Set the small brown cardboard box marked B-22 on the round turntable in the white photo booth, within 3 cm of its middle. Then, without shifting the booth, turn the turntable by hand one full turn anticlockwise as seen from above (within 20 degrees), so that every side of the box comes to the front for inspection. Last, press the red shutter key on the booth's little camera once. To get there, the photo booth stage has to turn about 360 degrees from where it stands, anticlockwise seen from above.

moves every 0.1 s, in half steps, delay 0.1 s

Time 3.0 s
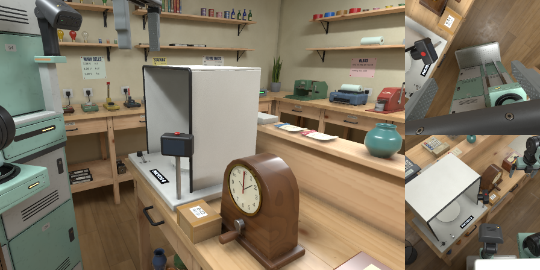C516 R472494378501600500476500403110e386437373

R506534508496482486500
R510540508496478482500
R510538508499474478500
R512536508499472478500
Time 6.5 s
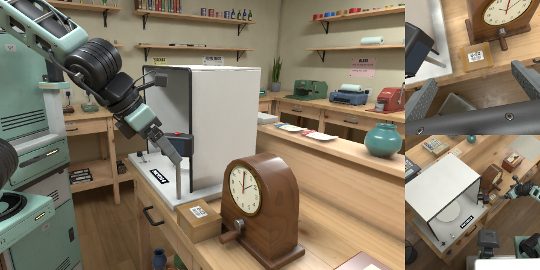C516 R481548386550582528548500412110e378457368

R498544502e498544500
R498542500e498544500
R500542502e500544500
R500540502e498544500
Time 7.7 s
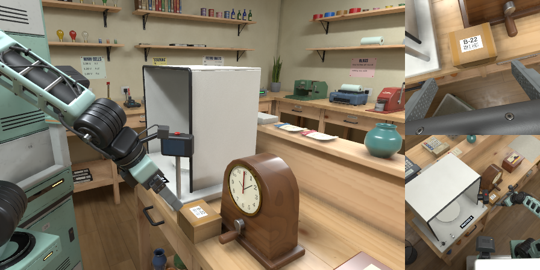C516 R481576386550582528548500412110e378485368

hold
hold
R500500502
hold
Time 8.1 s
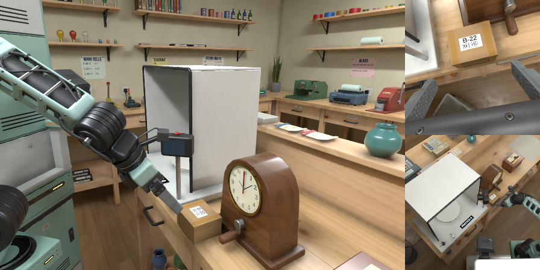C516 R481577386550582528548500412110e377488368

hold
R504508504
R508518506
R518534510498498498500
R528548513
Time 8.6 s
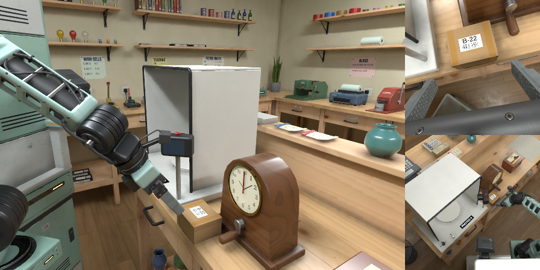C516 R482578386550582528548500412110e379487368

R534560517500498500500
R536564519
R534558519
R530552519
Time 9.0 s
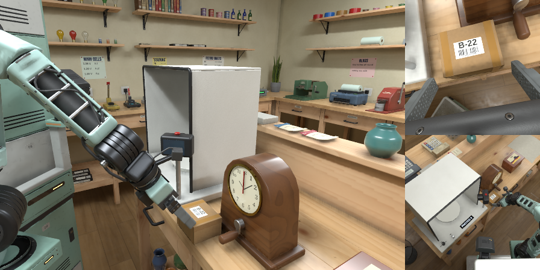C516 R489591389550582528549500413110e394488374

R526542517
R520532514
R514520510
R508512506
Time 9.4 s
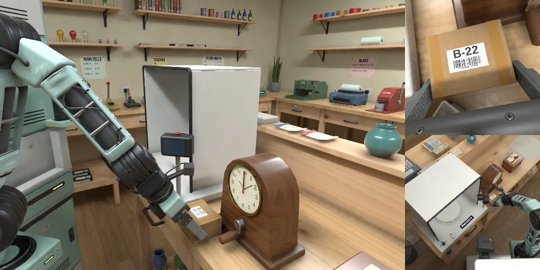C516 R495600393550582528549500413110e406490379

hold
hold
hold
R498498500500500500497
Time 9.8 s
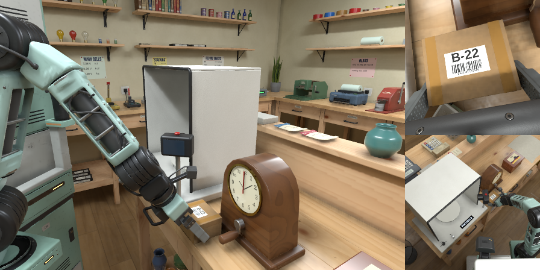C516 R496602393550582528549500413110e409491380

hold
hold
R500500502500500500497
hold
R500498502500500500497
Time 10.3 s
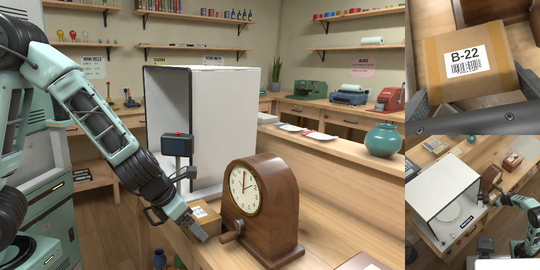C516 R496602393550582528549500413104e409491380

R498498500
R498498500500500498497
hold
R498500502500500500497
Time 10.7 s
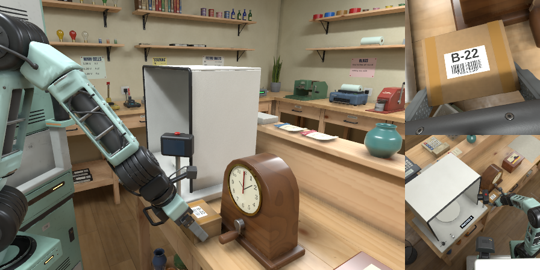C516 R496602393550582528549500413099e409491380

hold
R500500502498500500497
R500496502
R498490500500500500497
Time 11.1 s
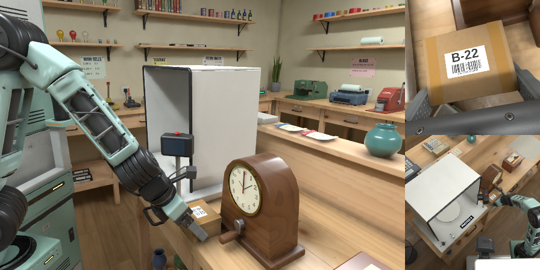C516 R496602393550582528549500413098e409491380

R498476498
R496460498500500500497
R492446498
R486434496
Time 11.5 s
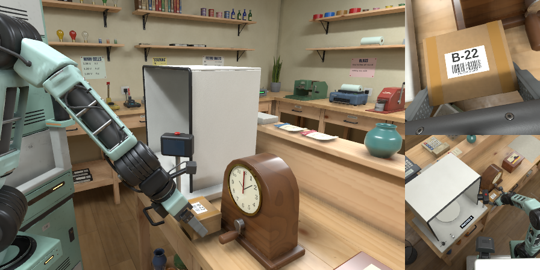C516 R496597393550582528549500413097e405490378

R484434492
R482442490
R484458492
R488472496
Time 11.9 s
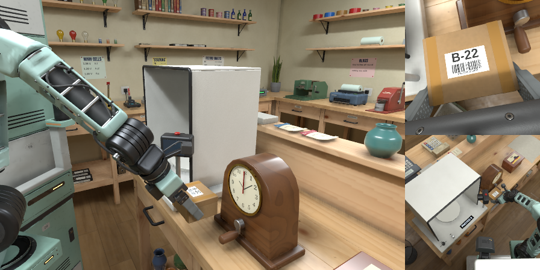C516 R493585391550582528549500413097e393488374

R492484498
hold
hold
R500498502
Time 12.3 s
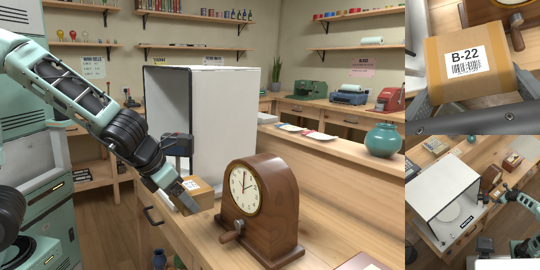C516 R491581390550582528549500413097e389487372

hold
hold
R494498502500496500500
R486498502500492500500
R476498501500486500500
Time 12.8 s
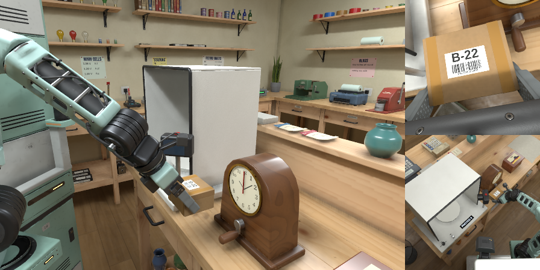C516 R490581391550582529551500414097e389487372

R466498503500480500500
R452498507500472500500
R440498510500466500500
R432498516500464500500
